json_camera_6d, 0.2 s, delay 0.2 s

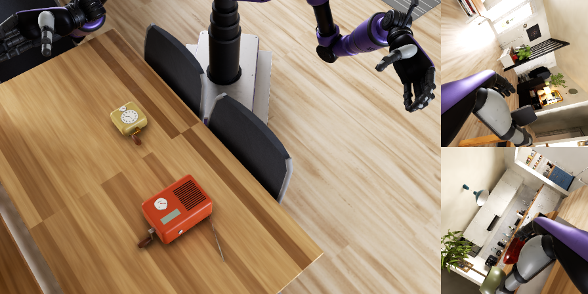R -656 -318 1304, -9 77 -63, -100 -9 4, 168, tips 26 -18 216, 37 182 218, 7 183 219, -22 184 213, -49 181 180. L 615 -216 1379, -62 59 -51, -73 -68 10, 148, tips 27 6 218, 37 -167 219, 7 -169 219, -22 -170 213, -48 -168 186. Camera 1330, 0 -52 -85
{"right": {"position": [-0.656, -0.318, 1.304], "rotation": [0.024, -0.634, -0.773, -0.996, -0.086, 0.039], "gripper": 0.168, "thumb": [0.026, -0.018, 0.216], "index": [0.037, 0.182, 0.218], "middle": [0.007, 0.183, 0.219], "ring": [-0.022, 0.184, 0.213], "little": [-0.049, 0.181, 0.180]}, "left": {"position": [0.615, -0.216, 1.379], "rotation": [0.287, -0.438, -0.852, -0.730, -0.676, 0.102], "gripper": 0.148, "thumb": [0.027, 0.006, 0.218], "index": [0.037, -0.167, 0.219], "middle": [0.007, -0.169, 0.219], "ring": [-0.022, -0.170, 0.213], "little": [-0.048, -0.168, 0.186]}}

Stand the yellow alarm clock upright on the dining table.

{"right": {"position": [-0.656, -0.318, 1.304], "rotation": [0.024, -0.634, -0.773, -0.996, -0.085, 0.039], "gripper": 0.168, "thumb": [0.026, -0.018, 0.216], "index": [0.037, 0.182, 0.218], "middle": [0.007, 0.183, 0.219], "ring": [-0.022, 0.184, 0.213], "little": [-0.049, 0.181, 0.180]}, "left": {"position": [0.516, -0.221, 1.371], "rotation": [0.128, -0.442, -0.888, -0.602, -0.746, 0.285], "gripper": 0.142, "thumb": [0.027, 0.002, 0.218], "index": [0.037, -0.166, 0.219], "middle": [0.007, -0.167, 0.219], "ring": [-0.022, -0.167, 0.213], "little": [-0.048, -0.168, 0.186]}}
